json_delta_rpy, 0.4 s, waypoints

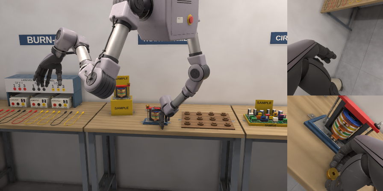R 249 -325 7, 0 1 -100, 64 -77 0, 25, tips 15 26 125, 22 66 125, 5 66 125, -11 40 66, -27 38 60. L 361 395 415, -16 28 -95, -99 -2 16, 96, tips 15 12 123, 26 -105 124, 5 -106 125, -16 -106 122, -40 -102 103. Base. Camera -731 1126 686, 59 -76 -26, -79 -61 -2

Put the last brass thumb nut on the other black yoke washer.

{"right": {"position": {"x": 0.0, "y": -0.1, "z": -0.3}, "rotation": {"roll": -0.1, "pitch": 0.0, "yaw": 0.0}, "grip": 0.04, "thumb": {"thumb_x": -0.1, "thumb_y": 2.8, "thumb_z": -0.8}, "index": {"index_x": -0.2, "index_y": -4.1, "index_z": 0.1}, "middle": {"middle_x": 0.0, "middle_y": -6.5, "middle_z": 0.0}, "ring": {"ring_x": -0.1, "ring_y": 0.0, "ring_z": 0.1}, "little": {"little_x": -0.3, "little_y": 0.1, "little_z": -0.8}}, "left": {"position": {"x": 0.0, "y": 0.0, "z": 0.1}}, "base": {"forward": -0.1, "left": 0.0, "turn_left": 0.0}}
